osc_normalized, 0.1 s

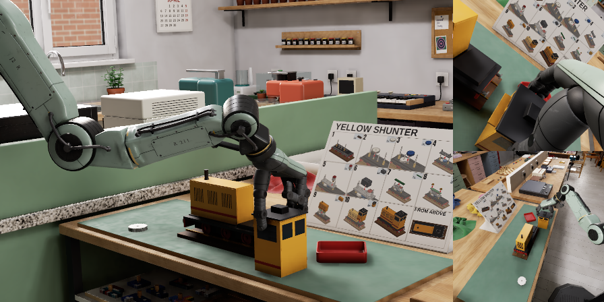R 454 -482 128, 0 -1 -100, 99 -16 1, 83, tips 20 4 149, 31 106 150, 9 106 150, -14 51 67. Camera -829 -1331 532, 78 60 -17, 60 -80 -4

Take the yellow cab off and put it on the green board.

[0.000, 0.000, 0.006, 0.000, 0.000, 0.000, -0.50, 0.000, -0.007, 0.000, 0.000, 0.013, 0.000, 0.000, 0.014, 0.000, 0.000, 0.000, 0.000]
